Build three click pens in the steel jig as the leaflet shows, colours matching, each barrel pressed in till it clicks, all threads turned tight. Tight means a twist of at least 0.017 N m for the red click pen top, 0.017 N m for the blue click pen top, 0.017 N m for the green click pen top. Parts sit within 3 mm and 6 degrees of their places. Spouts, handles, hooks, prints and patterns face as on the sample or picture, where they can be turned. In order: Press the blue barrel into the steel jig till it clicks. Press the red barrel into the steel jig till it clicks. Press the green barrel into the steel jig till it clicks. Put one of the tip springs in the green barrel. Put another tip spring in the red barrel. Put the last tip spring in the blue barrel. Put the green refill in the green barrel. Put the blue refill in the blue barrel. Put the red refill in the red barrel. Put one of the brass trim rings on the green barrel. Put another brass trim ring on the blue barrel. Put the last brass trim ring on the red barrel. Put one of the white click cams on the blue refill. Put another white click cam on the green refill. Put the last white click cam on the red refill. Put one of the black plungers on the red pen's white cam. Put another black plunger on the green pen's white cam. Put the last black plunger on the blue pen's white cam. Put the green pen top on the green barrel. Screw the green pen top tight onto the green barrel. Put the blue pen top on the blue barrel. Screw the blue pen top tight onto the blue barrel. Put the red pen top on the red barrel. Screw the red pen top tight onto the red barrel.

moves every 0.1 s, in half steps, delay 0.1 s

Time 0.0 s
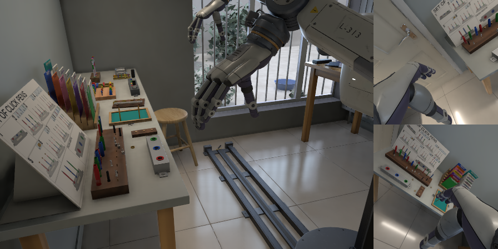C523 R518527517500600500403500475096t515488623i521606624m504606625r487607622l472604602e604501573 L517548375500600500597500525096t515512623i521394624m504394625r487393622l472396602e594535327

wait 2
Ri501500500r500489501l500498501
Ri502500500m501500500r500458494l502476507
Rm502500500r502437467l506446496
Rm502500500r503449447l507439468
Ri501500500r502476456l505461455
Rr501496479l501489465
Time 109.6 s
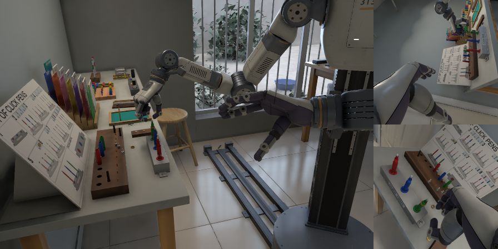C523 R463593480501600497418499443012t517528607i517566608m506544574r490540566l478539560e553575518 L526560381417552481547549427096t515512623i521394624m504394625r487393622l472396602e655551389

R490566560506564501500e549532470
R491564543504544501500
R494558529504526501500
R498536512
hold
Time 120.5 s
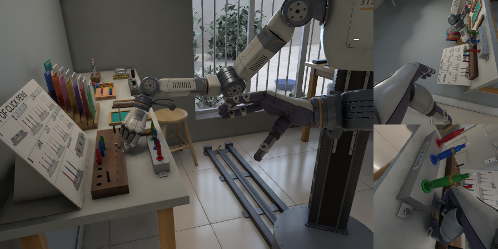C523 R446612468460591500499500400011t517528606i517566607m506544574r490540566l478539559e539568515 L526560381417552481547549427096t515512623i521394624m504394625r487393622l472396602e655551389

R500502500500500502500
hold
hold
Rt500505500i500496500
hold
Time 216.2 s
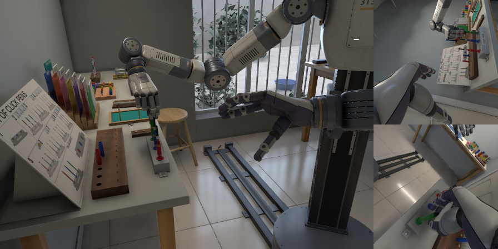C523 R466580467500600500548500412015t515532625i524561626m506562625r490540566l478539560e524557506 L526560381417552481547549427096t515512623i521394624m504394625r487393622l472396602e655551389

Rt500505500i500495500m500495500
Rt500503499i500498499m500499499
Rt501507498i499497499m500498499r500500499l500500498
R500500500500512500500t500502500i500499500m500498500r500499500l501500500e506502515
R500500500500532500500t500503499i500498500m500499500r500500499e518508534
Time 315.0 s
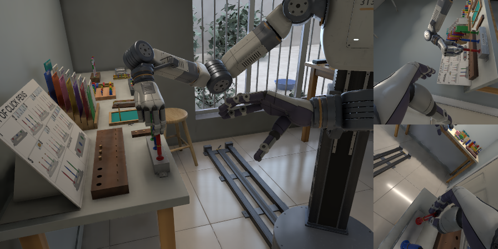C523 R475579433500600501525501403004t515536624i524555625m506556625r490540565l479539558e525560501 L526560381417552481547549427096t515512623i521394624m504394625r487393622l472396602e655551389

R502500498498620502500t501508498r500500497l501500497e570558499
R502500498498618500500t501509498l500500498
R500500498500618500500r500500497l500500498
R500500498500616500500t501508498l500500498e541536440
R499502496500618500500t501506498i499497499m500497499r500501498l500501498
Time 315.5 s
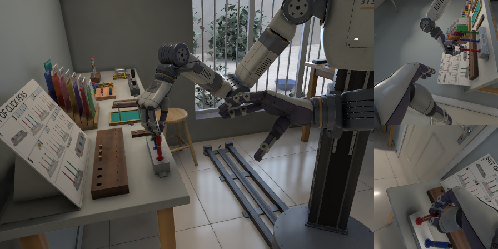C523 R475579433500600500424500435004t515537625i524555625m506556625r490540560l479540554e543575497 L526560381417552481547549427096t515512623i521394624m504394625r487393622l472396602e655551389

R499502496500618500500t500504498i500498499l500501499
R499500496502618500500t500503499i500498500m500498499r500502500l500501501e520506391
R499500496502620500500t500503499r500501501l500500502
R499500496502620498500t501506499m499497499r500501502e517484365
R500500498502618498500t501505499i499498499r500500501e528468343
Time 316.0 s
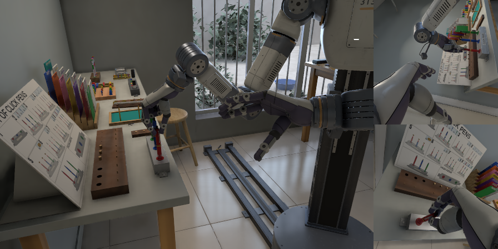C523 R475579433499600498405500532005t515535624i524555626m507556625r490541559l478540554e549577471 L526560381417552481547549427096t515512623i521394624m504394625r487393622l472396602e655551389

R501502496502618498500m500498499e521450346
R501502496504618498500t500503499r500500501l501500501e510430358
R498500498504618498500i500499499e500406361
R500500498502618498500t500502499i500499500m500499500r500499502l501499502e493382364
R501500496502610498500e478370388
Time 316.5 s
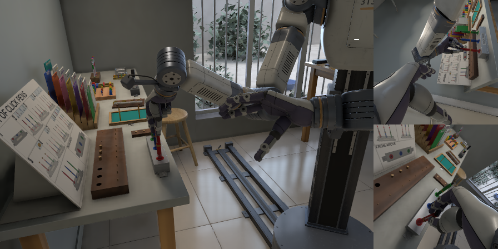C523 R474580434499600499479501598005t516535625i524555625m506556625r490541561l479540555e552558435 L526560381417552480547549427096t515512623i521394624m504394625r487393622l472396602e655551389

R503500494502598498500t500505499i499498500e464374422
R501500494500570498500t500506499m500497499r500500499l500501499e464406458
R499500496500536500500
Rt500504499m500498499
Rt500503499i500498499
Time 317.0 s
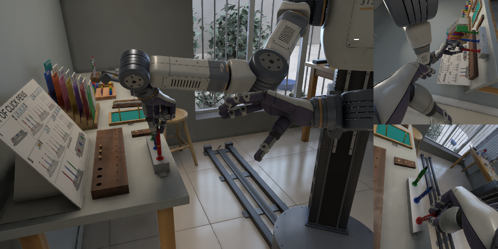C523 R475580433499600500539500592005t515536625i524555626m506556625r490541561l479540555e546539424 L526560381417552481547549427096t515512623i521394624m504394625r487393622l472396602e655551389

Rt500502499r500500501l500499501
Ri500499499
R500500500m500499499r500500502l500499502
Rt500501500m500499500r500500501l500501500
R500500500500496500500t500501500i500500501m500500501r500500499l500501499e505492491
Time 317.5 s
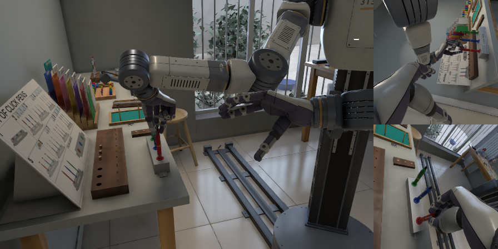C523 R475580433499600500539500592005t515535624i524555625m506557625r490541563l478539557e546540424 L526560381417552481547549427096t515512623i521394624m504394625r487393622l472396602e655551389

R500500500500494500500t500498500i500502500m500502500e507492491
R502500498500490500500t500496500i500504500m500505500
R500500500500484500500t500491499i500512499m500510499r500500501l500499501
R500500500500476500500t500494500i500512500r500500502l500500502
R500500500500452500500i500507500m500505500
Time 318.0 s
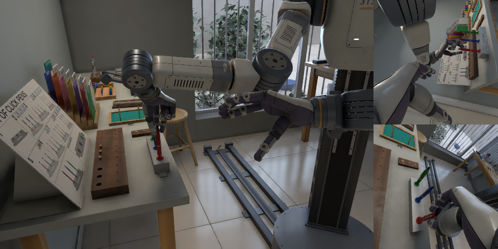C523 R475580433500600500528500596022t515528624i524565625m506565625r490540563l478540557e549540423 L526560381417552481547549427096t515512623i521394624m504394625r487393622l472396602e655551389

R500500498500418500500i500501500m500501500r500500502l501500502
R502500500502394500500r500500502e577586520
R502500502502384500500e562616561
R502500502500382500500r500500501l500499501e545618587
R500502500500382500500e529602597
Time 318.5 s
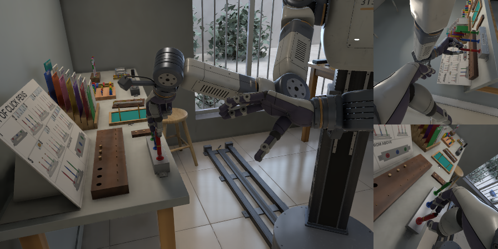C523 R475579433500600500454500589024t515527625i524567625m506566625r490540565l479540559e562556427 L526560380417552481547549427096t515512623i521394624m504394625r487393622l472396602e655551389

R502500500500384500500e522580590
R502500500500384500500r500500501
R502500500498384500500
R500500502498384500500e483536575
R499500504500382500500
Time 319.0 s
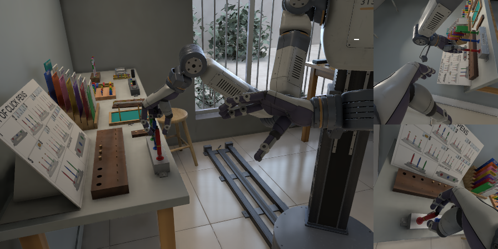C523 R476580432500600500400500498024t515527625i524567625m506566625r490540566l479539559e566576452 L526560380417552481547549427096t515512623i521394624m504394625r487393622l472396602e655551389

R497500504500384500500
R497500504498384498500
R499500504498384498500
R499500504498384498500
R497500504498384498500
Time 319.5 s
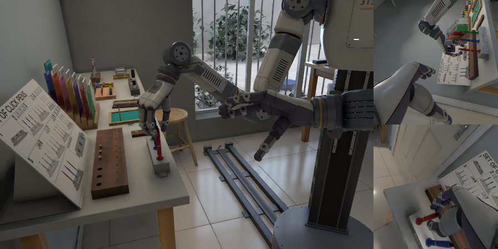C523 R476580433499600501449500414024t515527625i524567625m506566625r490540566l479539559e550577470 L526560381417552481547549427096t515512623i521394624m504394625r487393622l472396602e655551389

R494498503498384498500e405456573
R494498503500382498500e392440599
R497500504500390498500e392422605
R497500506499404496500e404412585
R497498506499432496500e432426553
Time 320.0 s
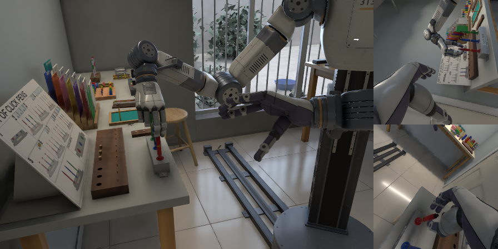C523 R476580433499600500542501409024t515527625i524567625m506566625r490540566l479539559e526562491 L526560381417552481547549427096t515512623i521394624m504394625r487393622l472396602e655551389

R497498504499466496500
hold
hold
hold
hold
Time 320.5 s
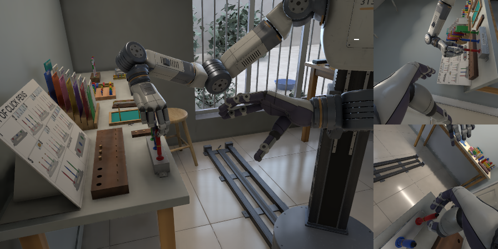C523 R475580433500600500555500416024t515527625i524567625m506566625r490540566l479539559e522557494 L526560381417552481547549427096t515512623i521394624m504394625r487393622l472396602e655551389

hold
Rt500506500i500495500m500496500
hold
Ri499495500m500496500
Rt500505500i499495500m500495500
Rt499504500i500495500
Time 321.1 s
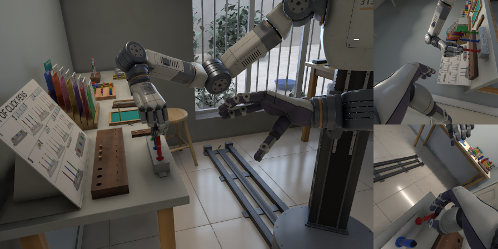C523 R475580433500600500555500416013t516533625i524561625m506562625r490540566l479539559e522557494 L526560381417552481547549427096t515512623i521394624m504394625r487393622l472396602e655551389

Ri500496500m500495500
Rt500503499i500499500m500499500r500500499
Rt501507498i499498499m500498499r500500498l500501498
Rt501508497r500500497l501500497
Rt500506498r500500497l501501497
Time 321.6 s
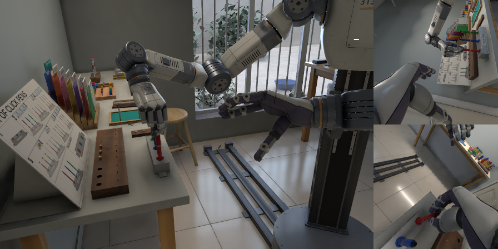C523 R475580433500600500555500416006t515537624i523557625m507559625r490540565l478539558e522557494 L526560381417552481547549427096t515512623i521394624m504394625r487393622l472396602e655551389

R500500500500512500500t500507498i500496499m499496498r500500497l501501497e502500518
R500500500500534500500r500500497e511508537
R500500500500564500500r500500497l500500498
R502500500500592500500i499497499r500500497l500500498
R502500500500610502500
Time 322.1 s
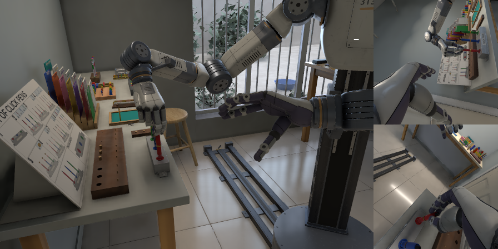C523 R475580433500600500535500406004t516538624i524556625m506558625r491540561l479540555e524559499 L526560381417552481547549427096t515512623i521394624m504394625r487393622l472396602e655551389

R502500500500618502500t500508497m500495498r499501497l500501498e572562509
R502500498500618500500t500509497i499497499e574562476
R502500498498618500500i499496499m500494498
R499500496500618500500t499509497r500501499l500501499e557544442
R500500498500618500500
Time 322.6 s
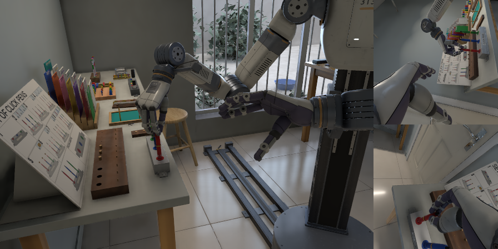C523 R475580433500600500440500420003t516539624i523556625m506558625r490541557l479541552e541574498 L526560381417552481547549427096t515512623i521394624m504394625r487393622l472396602e655551389

R499500496500618500500r500501499
R499502496502618500500
R499502496502620500500
R499500496502620498500
R500500498502620498500e513474369
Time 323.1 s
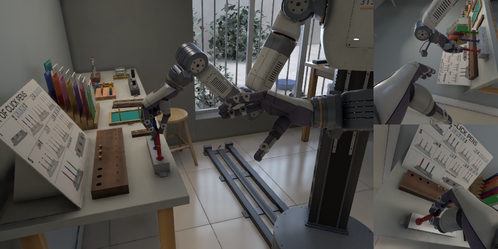C523 R475580433499600499402500520003t515539624i523555625m506558625r490542556l478542551e550578473 L526560381417552481547549427096t515512623i521394624m504394625r487393622l472396602e655551389

R499500496502618498500e511460366
R501500496502612498500e504448374
R499500496502600498500e503438385
R502500498504572498500t498508497r500501499e506444408
R503500496504534498500
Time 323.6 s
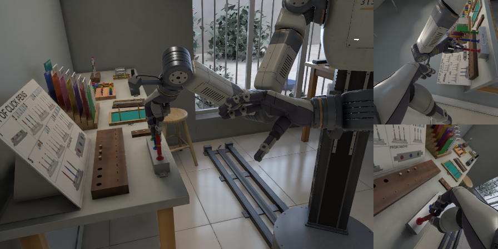C523 R475580433499600499459501591003t515538624i523555625m506558625r490542556l478542551e553566443 L526560380417552481547549427096t515512623i521394624m504394625r487393622l472396602e655551389

Rt498506498i500497499m500496498
R500500500500500500500t499505498i500498499
hold
Rt499504499m500497499
R500500500500498500500t500502500i499500500m500499500
